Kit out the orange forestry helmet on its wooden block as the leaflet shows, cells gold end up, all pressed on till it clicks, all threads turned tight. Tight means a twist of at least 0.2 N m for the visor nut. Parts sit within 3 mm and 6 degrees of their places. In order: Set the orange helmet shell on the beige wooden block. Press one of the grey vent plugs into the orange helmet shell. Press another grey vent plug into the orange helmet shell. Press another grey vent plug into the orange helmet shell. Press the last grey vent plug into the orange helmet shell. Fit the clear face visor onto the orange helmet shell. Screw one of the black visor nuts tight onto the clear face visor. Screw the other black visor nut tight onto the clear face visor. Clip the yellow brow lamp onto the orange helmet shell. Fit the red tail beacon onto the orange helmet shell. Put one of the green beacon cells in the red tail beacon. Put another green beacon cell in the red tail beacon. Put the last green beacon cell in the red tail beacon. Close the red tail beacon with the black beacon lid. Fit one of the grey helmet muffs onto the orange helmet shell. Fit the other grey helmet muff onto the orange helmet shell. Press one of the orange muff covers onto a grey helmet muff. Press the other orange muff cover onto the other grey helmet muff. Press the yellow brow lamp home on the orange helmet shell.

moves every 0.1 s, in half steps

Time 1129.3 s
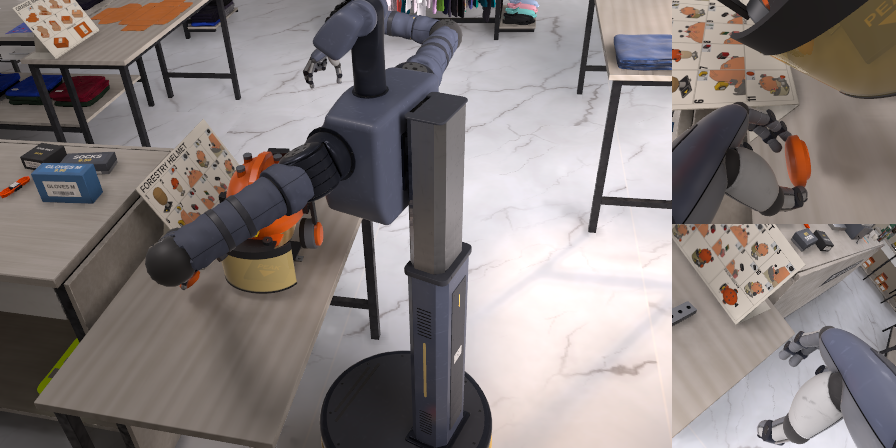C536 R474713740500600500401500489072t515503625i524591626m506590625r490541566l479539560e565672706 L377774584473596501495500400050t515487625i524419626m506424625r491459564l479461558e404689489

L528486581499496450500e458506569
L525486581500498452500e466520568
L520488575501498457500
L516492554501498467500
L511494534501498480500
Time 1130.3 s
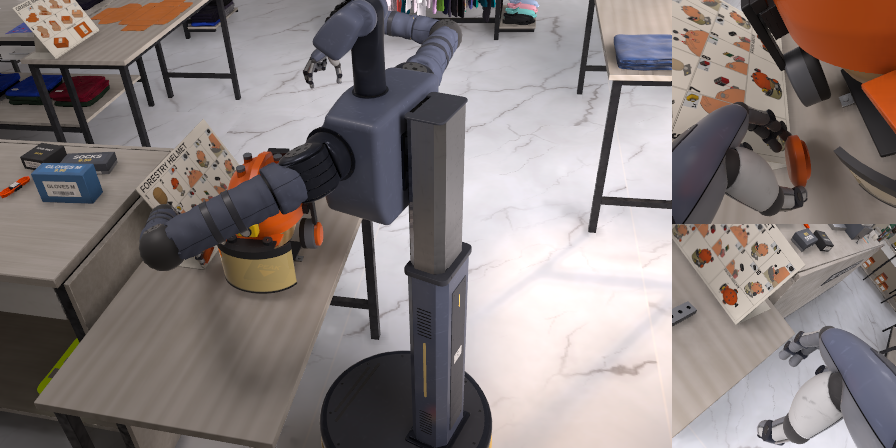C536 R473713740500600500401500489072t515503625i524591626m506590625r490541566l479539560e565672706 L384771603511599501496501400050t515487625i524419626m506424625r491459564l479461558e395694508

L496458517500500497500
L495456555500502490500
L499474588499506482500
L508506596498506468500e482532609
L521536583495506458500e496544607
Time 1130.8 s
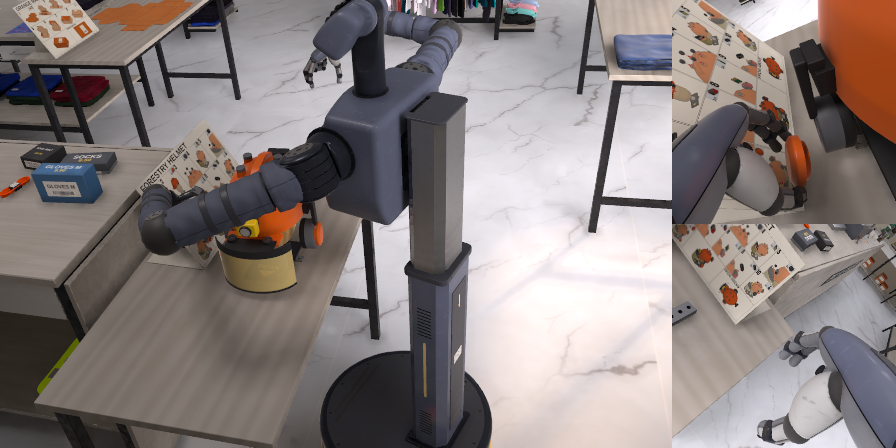C536 R473713740500600500401500489072t515503625i524591626m506590625r490541566l479539560e565672706 L386766621530595499493501400050t515487625i524419626m506424625r491459564l479461558e391697523

L527534565498504470500
L524516547499502489500
L513504523500500497500
L506500505
hold
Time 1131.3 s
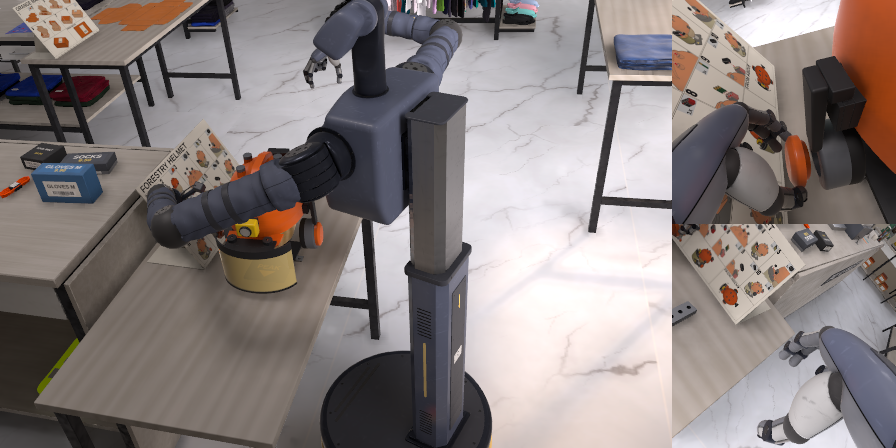C536 R474713740500600500401500489072t515503625i524591626m506590625r490541566l479539560e565672706 L390769630540592497491501400050t515487625i524419626m506424625r491459564l479461558e392702537

hold
L504502498
L508504496498502499500
L511504496
L511500499
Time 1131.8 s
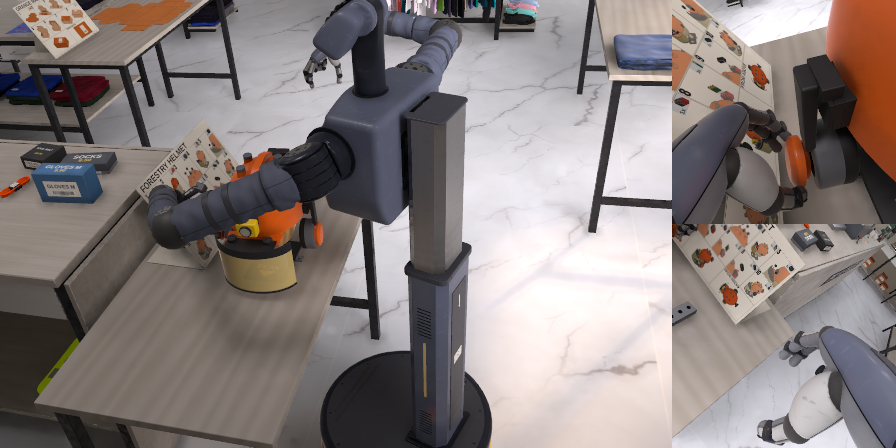C536 R474713740500600500401500489072t515503625i524591626m506590625r490541566l479539560e565672706 L392769629540591496491500400050t515487625i524419626m506424625r491459564l479461558e392703536

L507494498
L502490497
L501494498499500494500
L503500500497500488500
L502504501497500485500
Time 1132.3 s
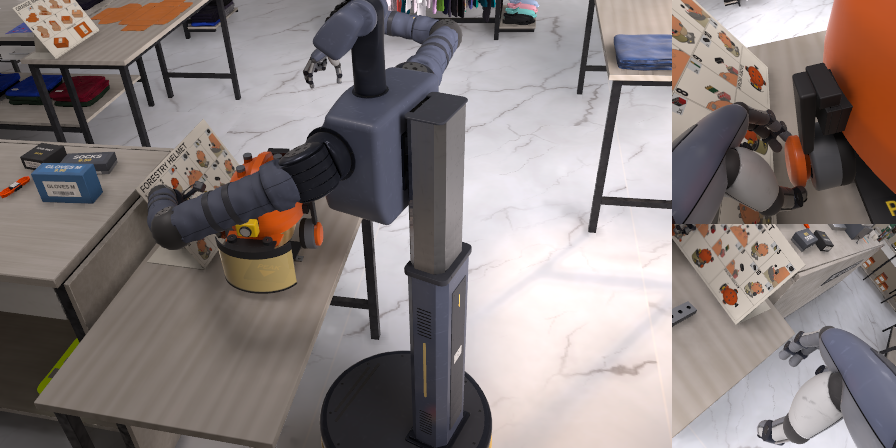C536 R474713740500600500401500489072t515503625i524591626m506590625r490541566l479539560e565672706 L393768629545589495491499400050t515487625i524419626m506424625r491459564l479461558e392703536

L502502501498500486500
L506502499497502488500
L510504497497502488500
L510504497497500488500
L508504499497500490500
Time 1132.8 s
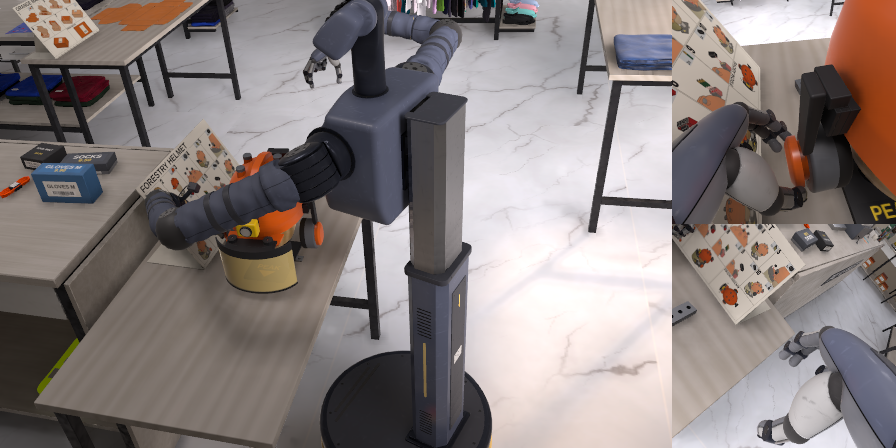C536 R473713740500600500401500489072t515503625i524591626m506590625r490541566l479539560e565672706 L395769629555583493490498401050t515487625i524419626m506424625r491459564l479461558e393706539

L506502499499500494500
hold
hold
hold
hold
L494498501500500503500
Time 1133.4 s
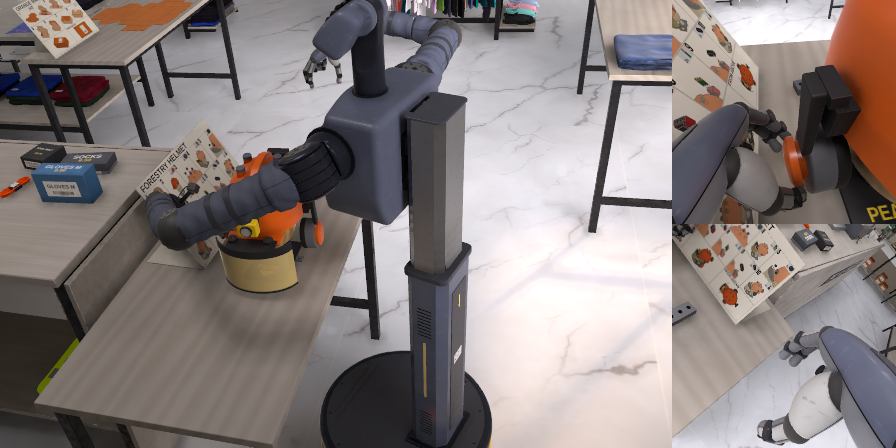C536 R473713740500600500401500489072t515503625i524591626m506590625r490541566l479539560e565672706 L395769629557582493490498401050t514486625i524419626m506424625r491459564l479461558e394706540

L486498502501500506500
L482498503503500512500
L485498503503500518500
L489498501505498522500e491480483
L494498501505498522500
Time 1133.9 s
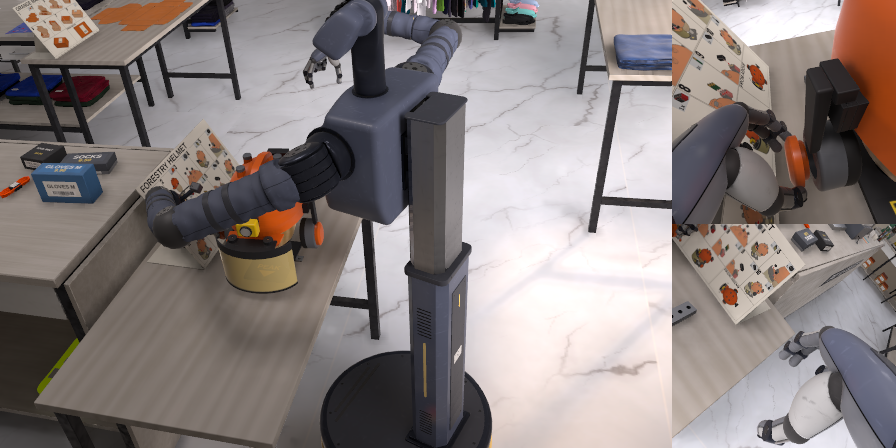C536 R473713740500600500401500489072t515503625i524591626m506590625r490541566l479539560e565672706 L391769629544590496491500400050t515487625i524419626m506424625r491459564l479461558e393704538

L497498500
L500498500502500504500
L500500500
hold
L500500500499500502500
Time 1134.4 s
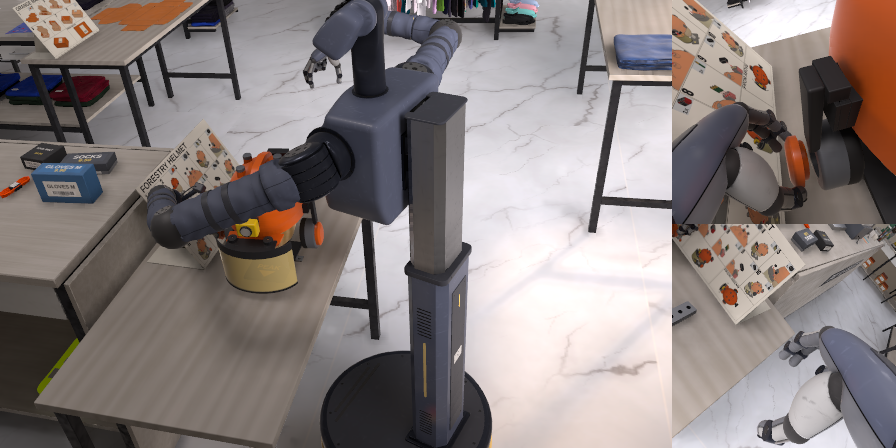C536 R473713740500600500401500489072t515503625i524591626m506590625r490541566l479539560e565672706 L391769630541591497491500400050t515487625i524419626m506424625r491459564l479461558e392702537

L504500498498496506500
L508500496500494510500
L511500496501496508500
L511500496
L507494498
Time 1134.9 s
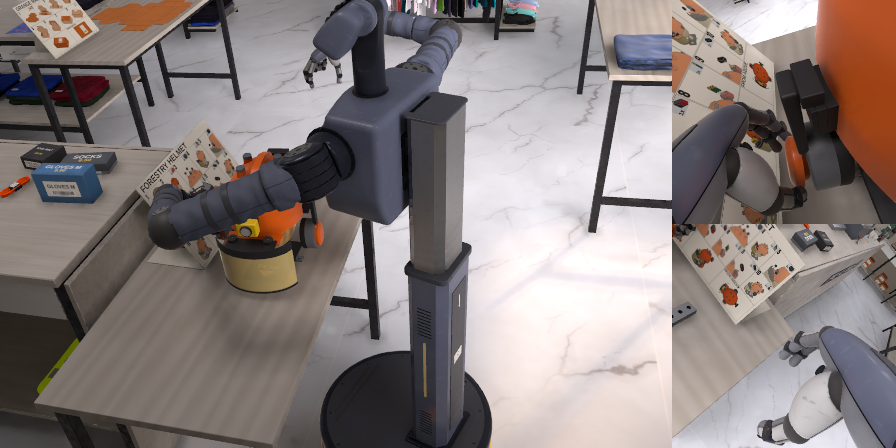C536 R474713740500600500401500489072t515503625i524591626m506590625r490541566l479539560e565672706 L393769629535593497494500400050t515487625i524419626m506424625r491459564l479461558e392701534

L503490500
L500494500498502493500
L501500498497502488500
L503502500498500486500
L503502500498500486500
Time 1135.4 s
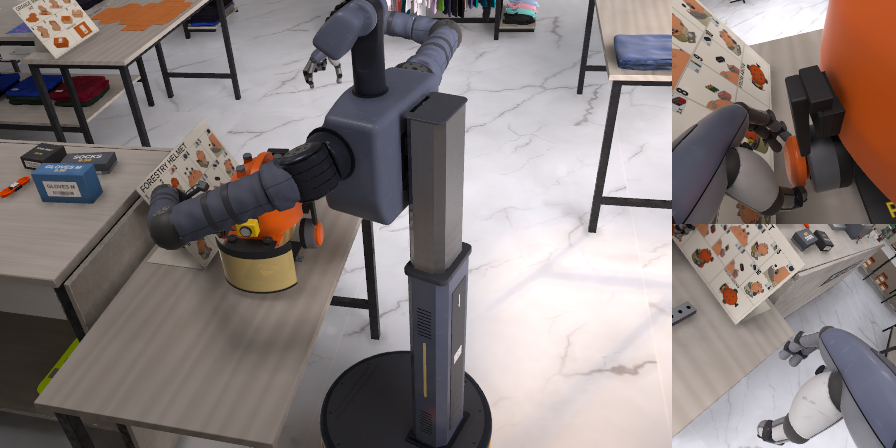C536 R473713740500600500401500489072t515503625i524591626m506590625r490541566l479539560e565672706 L394769629543590496493499400050t515486625i524419626m506424625r491459564l479461558e392702535

L506504499497502488500
L508504499497500488500
L510504497497500488500
L510504497497500490500
L506502499499500494500
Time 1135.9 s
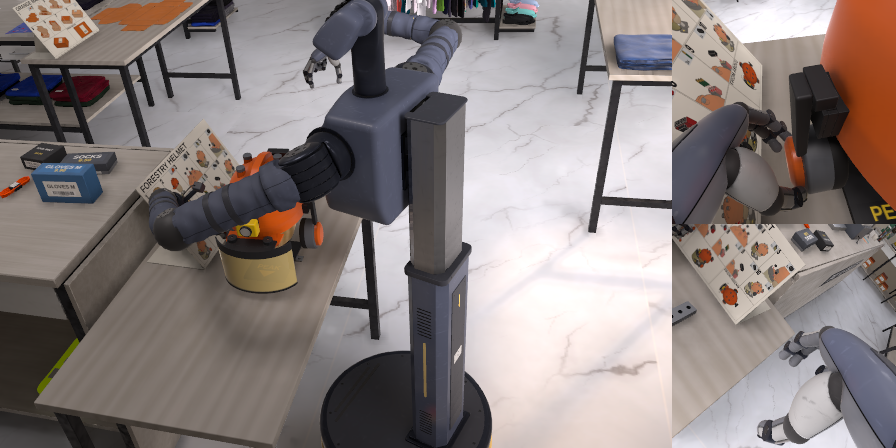C536 R473713740500600500401500489072t515503625i524591626m506590625r490541566l479539560e565672706 L396770628552585493492497400050t515486625i524419626m506424625r491459564l479461558e393705537

hold
hold
Lt502487498i499508499m500504499
Lt503471493i498516497m500512496r499500498l500499498
Lt505457486i498524495m500519494r499500497
Lt505456484i497528494m500516494l501499497
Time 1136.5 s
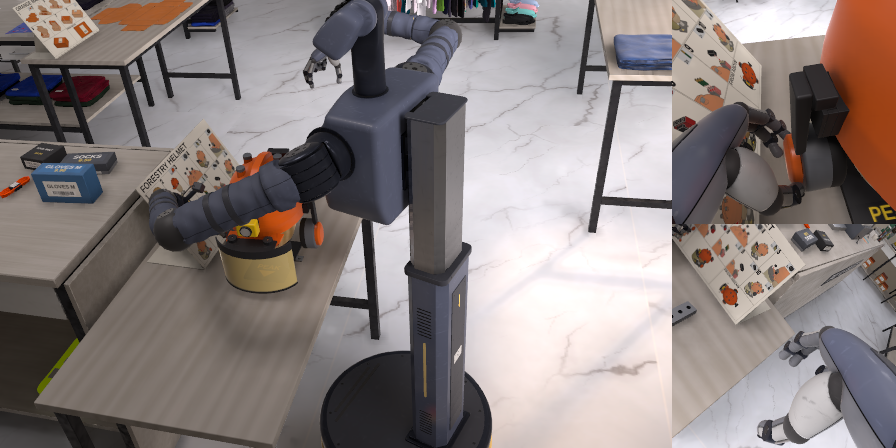C536 R473713740500600500401500489072t515503625i524591626m506590625r490541566l479539560e565672706 L396770628553585494492497400039t514480624i525417626m506436622r490459563l478460557e393705537

L504502498500500497500t506458484i497534492m500511496r500500497
L512506497499500494500t508461485i495538491l501499498
L520512498499502492500t509461484i495540490m500503500r500499497l500500498
L522516497497502490500l500500498
L524516496497502490500
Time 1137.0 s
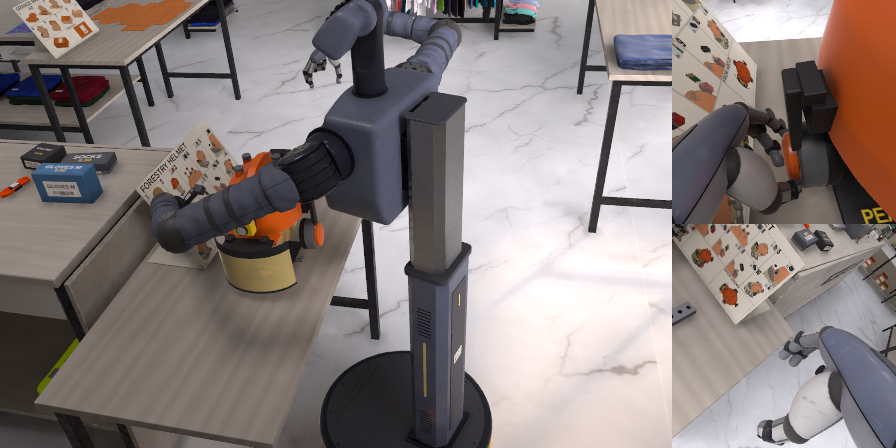C536 R473713740500600500401500489072t515503625i524591626m506590625r490541566l479539560e565672706 L399772628557582493492497400032t513477624i525415626m506446618r490458559l479460553e394707538

L529510492t509460483r500499497l500499498
L529504492
L528504494t507459482i497535493e498496496
hold
hold
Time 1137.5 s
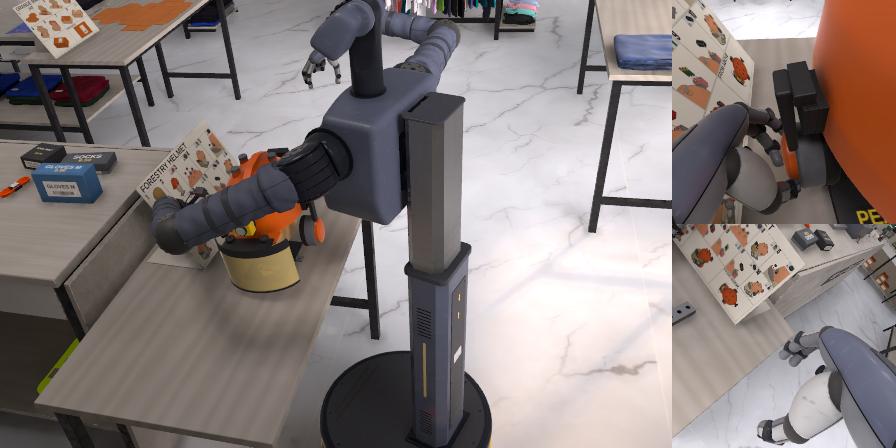C536 R473713740500600500401500488072t515503625i524591626m506590625r490541566l479539560e565672706 L400773628558581493493497400032t513477624i525414626m506445618r490458556l478459551e394707537

hold
L515500497
L503496500
L494488501501502506500
L486480502503502512500
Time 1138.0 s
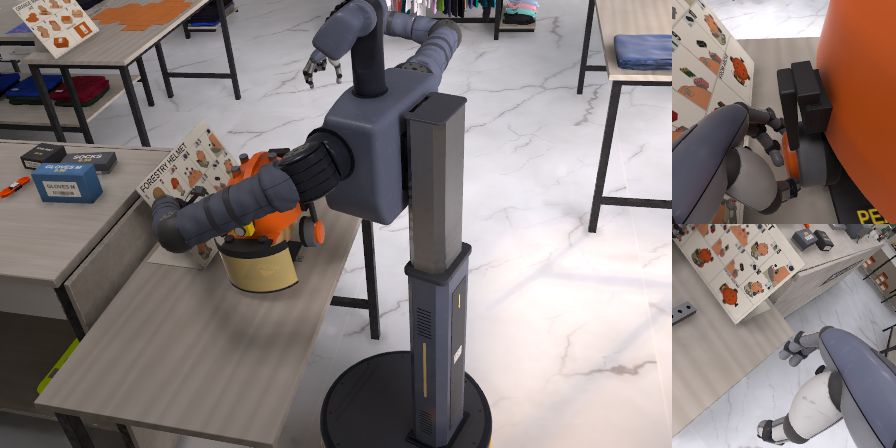C536 R474713740500600500401500489072t515503625i524591626m506590625r490541566l479539560e565672706 L399772628557582493492496400031t513475623i526413626m506445619r490458556l478459551e394707538

L479480501503502515500
L476486501503502512500
L482494501501500508500
L489498501502500504500
Li494538492
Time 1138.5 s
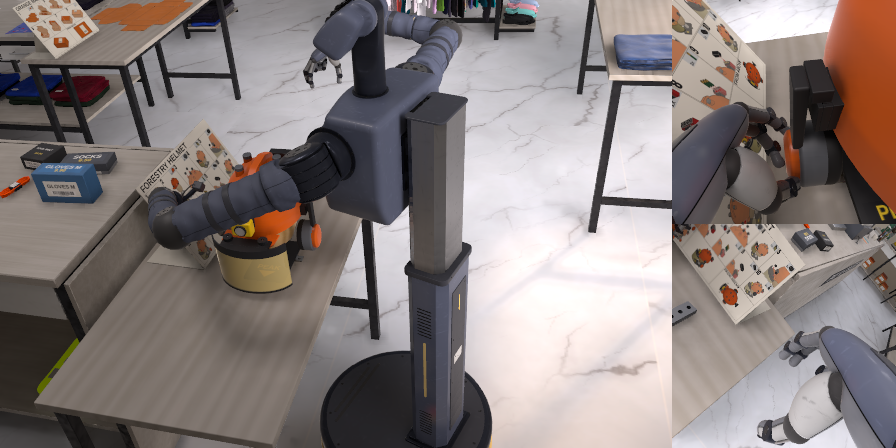C536 R474713740500600500401499489072t515503625i524591626m506590625r490541566l479539560e565672706 L394769629549587494493497400030t513475623i527413626m506447618r490458556l478459551e393704537

hold
hold
L501500498
L504502498t505470489i496529496
Lt501489498i499510500
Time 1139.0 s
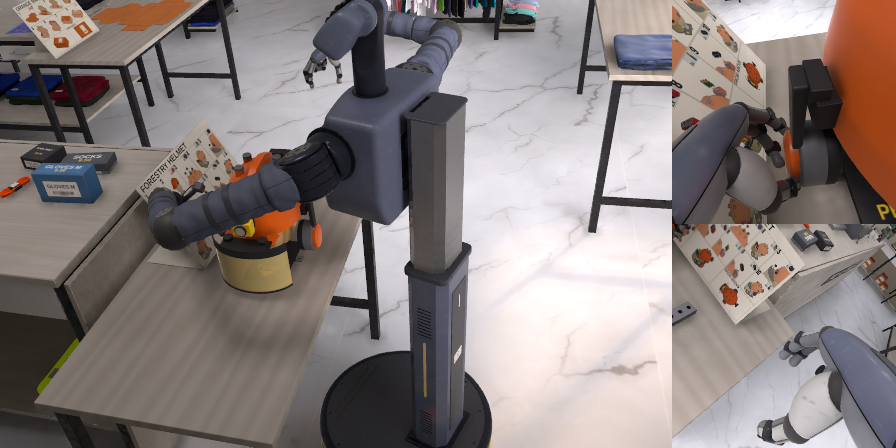C536 R473713740500600500401500489072t515503625i524591626m506590625r490541566l479539560e565672706 L395770628549587494493498400031t513475623i526412626m506447618r490458556l478459551e393704537

L503500500t500501500i500499500m500499500
Lt500502500i500498500m500498500
Lt500503499i500497500m500496500
Lt500503500i500497500m500495501
Lt501517500i499488499m501476505r500500503l500501501
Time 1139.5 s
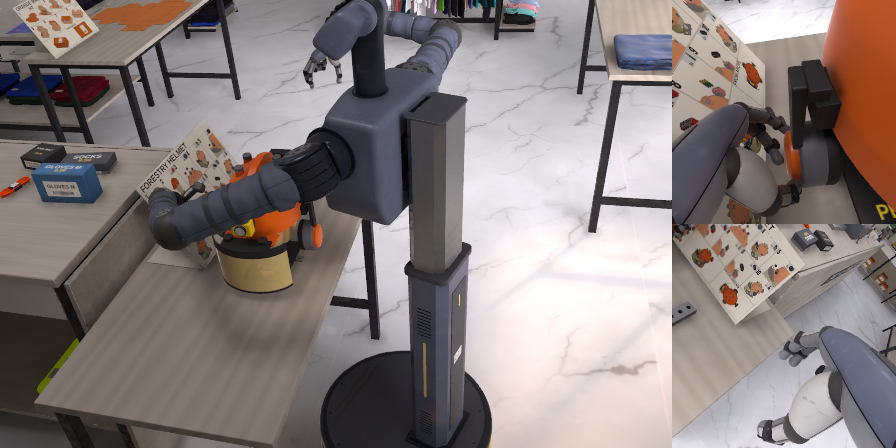C536 R473713740500600500401500489072t515503625i524591626m506590625r490541566l479539560e565672706 L395770628549587494492498400040t513480623i526408626m506442619r490458556l478459551e393704537

Lt501519501i498489499m501471506r500501504l501502505
Lt501515501i498493500m500474505r500500505l500501504
Lt501506501i499498500m500486502r500500504l500501503
L497498500t501501500i499502500r500500503l500500502
L490488503i499504500m500497500
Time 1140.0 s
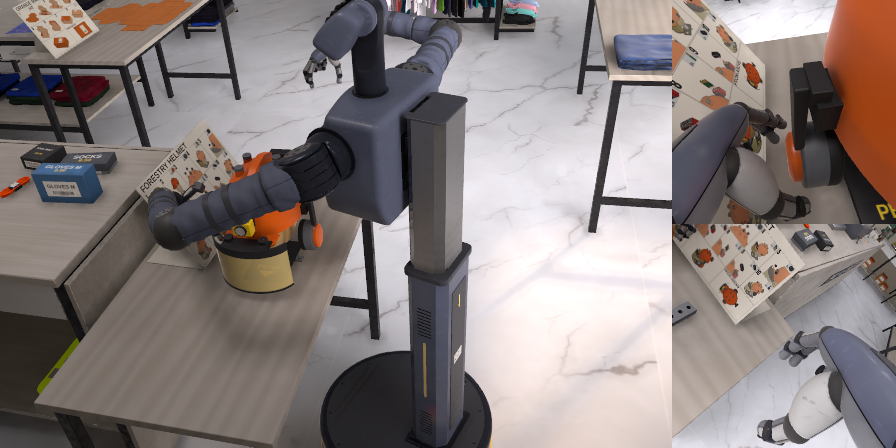C536 R473713740500600500401500489072t515503625i524591626m506590625r490541566l479539560e565672706 L394769628549587494492498400077t515497624i524399626m507411625r490458563l478460556e393704537

L481476505i500505500r500500502l501500502
L477472507i500505500
L477476507i500506500l500500502
L486486504i500506500r500501501
L494494501
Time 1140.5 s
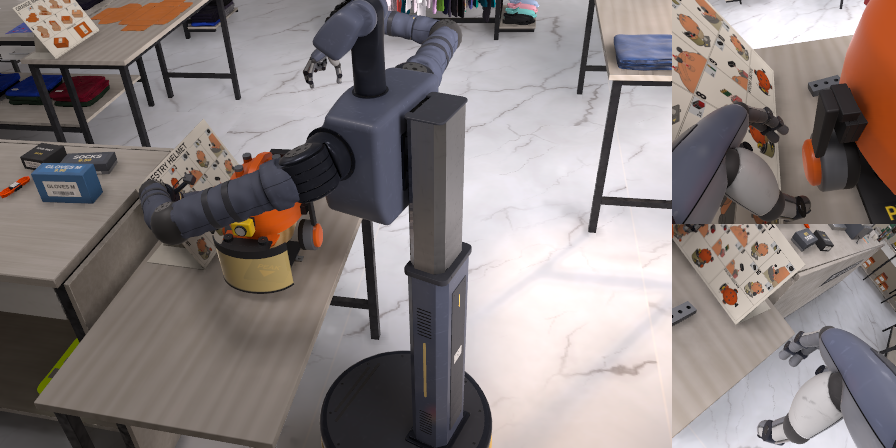C536 R473713740500600500401500489072t515503625i524591626m506590625r490541566l479539560e565672706 L389764630549587494492498400073t515497624i524408625m506410625r490459565l478461559e392702539

Lr500501501
Lr500501501
L498496496500502500500t500498500i500502500m500502500
L492478488501508506500t500493501m500503500l501500500
L482456478504518511500t500498500i500502500m500501500e490468490
